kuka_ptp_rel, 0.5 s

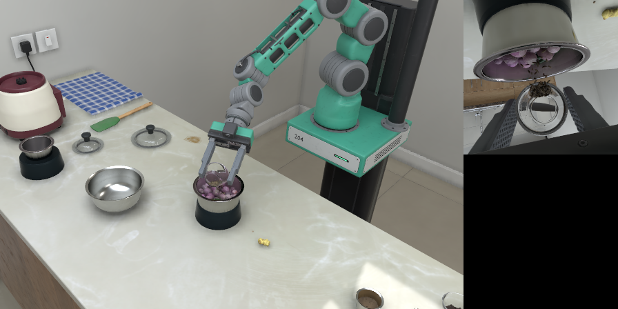R joints 25 -15 59 95 -45 -10 141, 615 7 1001, 82 39 -42, -45 89 -4, 64. Torso joints 525. Camera 1229 637 1655, -60 -57 -56, -70 71 3

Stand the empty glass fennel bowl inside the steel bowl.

PTP_REL {A1 5.13, A2 6.41, A3 6.45, A4 -4.45, A5 -14.52, A6 -8.90, A7 -10.27}
GRIP(60.0)
